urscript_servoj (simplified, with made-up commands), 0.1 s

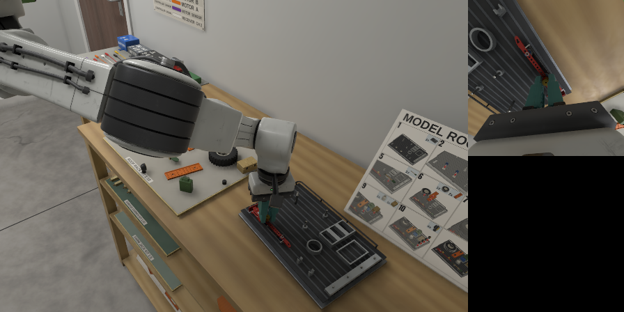R joints 80 95 -124 109 83 -57 -29, 712 -318 56, 0 -1 -100, -85 53 0, 13. Torso joints 470. Base. Camera 270 -661 649, 55 58 -60, 74 -67 3
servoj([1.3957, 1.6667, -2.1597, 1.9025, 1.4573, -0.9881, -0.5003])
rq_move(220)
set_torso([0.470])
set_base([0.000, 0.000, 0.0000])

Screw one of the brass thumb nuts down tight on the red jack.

servoj([1.4043, 1.6524, -2.1398, 1.9026, 1.4528, -1.0132, 0.0012])
rq_move(254)
set_torso([0.468])
set_base([0.000, 0.000, -0.0001])
